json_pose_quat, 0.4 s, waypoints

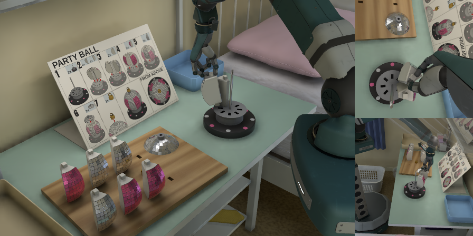R 304 -515 194, -61 5 -79, 79 -2 -62, 0, tips 17 49 120, 17 70 108, 6 43 74. Base. Camera 351 735 833, 5 -84 -55, -100 -5 -1
{"arm": {"position": [0.304, -0.515, 0.194], "rotation": [0.245, -0.681, -0.656, 0.214], "gripper": 0.000, "thumb": [0.017, 0.049, 0.120], "index": [0.017, 0.070, 0.108], "middle": [0.006, 0.043, 0.074]}, "base": [0.000, 0.000, 0.000]}

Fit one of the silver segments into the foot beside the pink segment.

{"arm": {"position": [0.295, -0.514, 0.184], "rotation": [0.247, -0.680, -0.656, 0.214], "thumb": [0.018, 0.053, 0.118], "index": [0.017, 0.069, 0.108], "middle": [0.006, 0.043, 0.075]}}
